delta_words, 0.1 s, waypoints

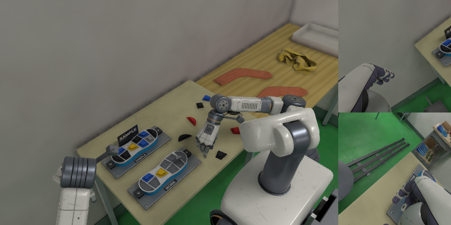R 138 938 743, -2 100 -1, -55 -1 -84, 27, tips 15 18 124, 15 75 126, 6 44 75, -10 40 66, -22 39 59. L -282 698 433, 0 100 0, 69 0 -72, 96, tips 15 12 123, 21 -106 124, 4 -106 125, -13 -107 122, -28 -104 102. Camera 1010, -2 68 73, 100 4 0

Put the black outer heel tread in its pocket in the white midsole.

R right 56 down 29 away 25 ccw 1 tipright 1 close 1t500500500i500500500m500500500r500500499l501501498 L away 1 tipaway 0
